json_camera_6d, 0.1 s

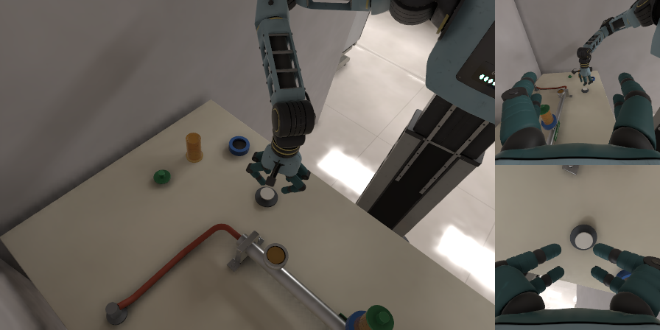R 67 45 822, -8 60 79, -93 -34 16, 38, tips 19 -27 111, 19 27 111, -19 27 111, -19 -27 112. L 388 129 456, -78 -50 38, 62 -53 58, 112, tips 19 66 131, 19 -66 131, -19 -66 131, -19 66 131. Base. Camera 753, 8 -59 -80
{"right": {"position": [0.067, 0.045, 0.822], "rotation": [-0.366, 0.721, -0.589, -0.927, -0.340, 0.160], "gripper": 0.038, "thumb": [0.019, -0.027, 0.111], "index": [0.019, 0.027, 0.111], "middle": [-0.019, 0.027, 0.111], "ring": [-0.019, -0.027, 0.112]}, "left": {"position": [0.388, 0.129, 0.456], "rotation": [0.089, -0.688, -0.720, 0.618, -0.529, 0.582], "gripper": 0.112, "thumb": [0.019, 0.066, 0.131], "index": [0.019, -0.066, 0.131], "middle": [-0.019, -0.066, 0.131], "ring": [-0.019, 0.066, 0.131]}, "base": [0.000, 0.000, 0.000]}

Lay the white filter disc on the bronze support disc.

{"right": {"position": [0.052, 0.058, 0.853], "rotation": [-0.447, 0.696, -0.562, -0.891, -0.402, 0.210], "gripper": 0.038, "thumb": [0.019, -0.027, 0.111], "index": [0.019, 0.027, 0.111], "middle": [-0.019, 0.026, 0.111], "ring": [-0.019, -0.027, 0.112]}, "left": {"position": [0.388, 0.130, 0.456], "rotation": [0.088, -0.687, -0.721, 0.618, -0.530, 0.580], "gripper": 0.112, "thumb": [0.019, 0.066, 0.131], "index": [0.019, -0.066, 0.131], "middle": [-0.019, -0.066, 0.131], "ring": [-0.019, 0.066, 0.131]}, "base": [0.000, 0.000, 0.000]}
